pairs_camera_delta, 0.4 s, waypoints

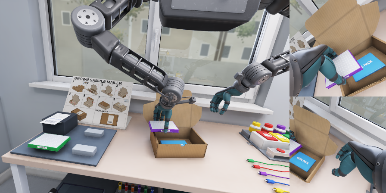R 363 70 646, -32 95 8, -22 -15 96, 40, tips 15 19 125, 21 74 126, 4 75 126, -13 75 122. L 85 136 612, -9 96 26, 12 27 -95, 78, tips 15 -1 125, 21 -93 125, 4 -94 125, -13 -94 122. Base. Camera 1230, 9 -96 -27

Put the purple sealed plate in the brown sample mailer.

R: position x=+0 y=+0 z=+0 grip=+1 thumb thumb_x=+0 thumb_y=+0 thumb_z=+0 index index_x=+0 index_y=+0 index_z=+0 middle middle_x=+0 middle_y=+0 middle_z=+0 ring ring_x=+0 ring_y=+0 ring_z=+0 | L: position x=+75 y=+19 z=+14 rotation rx=+0.0 ry=+0.2 rz=-0.1 grip=-14 thumb thumb_x=+0 thumb_y=-16 thumb_z=+0 index index_x=+0 index_y=+10 index_z=+0 middle middle_x=+0 middle_y=+3 middle_z=+0 ring ring_x=+0 ring_y=+3 ring_z=+0 | base forward=+0 left=+0 turn_left=+0.0
